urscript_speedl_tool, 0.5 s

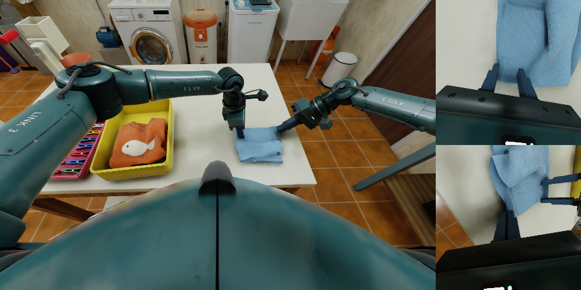R 230 451 387, -64 77 0, -77 -64 0, 2. L 87 458 385, 27 96 0, -11 3 -99, 36. Base. Head 0 55. Camera 1355, 0 82 57, 100 0 0

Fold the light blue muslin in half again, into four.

speedl(in_tool([-0.002, -0.001, 0.001, 0.00, 0.00, 0.00]), a=5) # right
rq_move(158) # right
speedl(in_tool([0.001, -0.001, 0.001, 0.00, 0.00, 0.00]), a=5) # left
rq_move(148) # left
set_base([0.000, 0.000, 0.000])
set_head([0.00, 0.00])
